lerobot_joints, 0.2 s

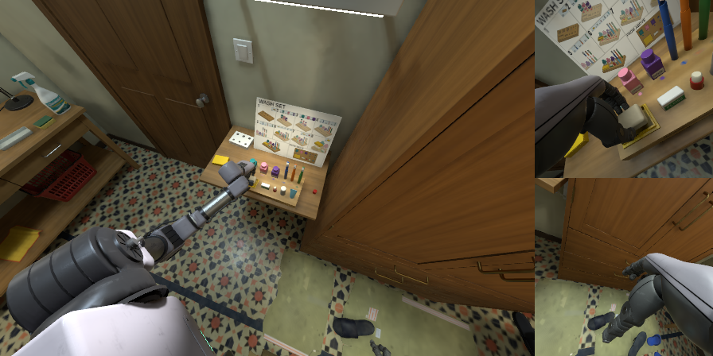R joints -41 21 129 5 -50 17, 270 -330 83, 0 0 -100, 100 0 0, 96, tips 15 -12 123, 26 105 124, 5 106 125, -16 106 122, -40 102 103. L joints -4 22 98 4 -61 30, 463 434 75, 0 0 -100, -92 -39 0, 34, tips 15 -22 124, 23 -71 125, 5 -71 125, -12 -43 56, -28 -40 51. Torso joints 539. Base. Head 45 60. Camera 207 47 856, 35 36 -87, 71 -70 0
{"right_j1.pos": -41.2, "right_j2.pos": 20.9, "right_j3.pos": 128.7, "right_j4.pos": 5.5, "right_j5.pos": -49.8, "right_j6.pos": 17.0, "right_grip.pos": 100, "right_thumb_x.pos": 15.0, "right_thumb_y.pos": -12.1, "right_thumb_z.pos": 123.1, "right_index_x.pos": 25.9, "right_index_y.pos": 105.5, "right_index_z.pos": 124.4, "right_middle_x.pos": 5.0, "right_middle_y.pos": 106.4, "right_middle_z.pos": 125.3, "right_ring_x.pos": -16.1, "right_ring_y.pos": 106.2, "right_ring_z.pos": 121.7, "right_little_x.pos": -39.7, "right_little_y.pos": 102.0, "right_little_z.pos": 103.2, "left_j1.pos": -3.7, "left_j2.pos": 21.9, "left_j3.pos": 97.7, "left_j4.pos": 4.2, "left_j5.pos": -60.7, "left_j6.pos": 29.9, "left_grip.pos": 35, "left_thumb_x.pos": 14.8, "left_thumb_y.pos": -22.2, "left_thumb_z.pos": 124.1, "left_index_x.pos": 22.6, "left_index_y.pos": -70.7, "left_index_z.pos": 125.4, "left_middle_x.pos": 5.0, "left_middle_y.pos": -70.8, "left_middle_z.pos": 125.5, "left_ring_x.pos": -11.8, "left_ring_y.pos": -42.7, "left_ring_z.pos": 55.8, "left_little_x.pos": -27.7, "left_little_y.pos": -40.1, "left_little_z.pos": 50.8, "t1.pos": 539.1, "forward.pos": 0.0, "left.pos": 0.0, "turn_left.pos": 0.0, "pan.pos": 45.3, "tilt.pos": 59.9}

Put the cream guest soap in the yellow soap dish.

{"right_j1.pos": -41.2, "right_j2.pos": 20.8, "right_j3.pos": 128.7, "right_j4.pos": 5.5, "right_j5.pos": -49.8, "right_j6.pos": 16.9, "right_grip.pos": 100, "right_thumb_x.pos": 15.0, "right_thumb_y.pos": -12.0, "right_thumb_z.pos": 123.1, "right_index_x.pos": 25.9, "right_index_y.pos": 105.4, "right_index_z.pos": 124.4, "right_middle_x.pos": 5.0, "right_middle_y.pos": 106.3, "right_middle_z.pos": 125.3, "right_ring_x.pos": -16.1, "right_ring_y.pos": 106.2, "right_ring_z.pos": 121.8, "right_little_x.pos": -39.7, "right_little_y.pos": 102.0, "right_little_z.pos": 103.2, "left_j1.pos": -3.8, "left_j2.pos": 21.6, "left_j3.pos": 96.8, "left_j4.pos": 4.0, "left_j5.pos": -59.4, "left_j6.pos": 28.7, "left_grip.pos": 20, "left_thumb_x.pos": 16.1, "left_thumb_y.pos": -32.7, "left_thumb_z.pos": 122.2, "left_index_x.pos": 22.6, "left_index_y.pos": -65.0, "left_index_z.pos": 124.3, "left_middle_x.pos": 5.0, "left_middle_y.pos": -65.0, "left_middle_z.pos": 123.9, "left_ring_x.pos": -11.6, "left_ring_y.pos": -42.4, "left_ring_z.pos": 56.1, "left_little_x.pos": -27.4, "left_little_y.pos": -39.7, "left_little_z.pos": 51.0, "t1.pos": 539.1, "forward.pos": 0.0, "left.pos": 0.0, "turn_left.pos": 0.0, "pan.pos": 45.3, "tilt.pos": 59.9}
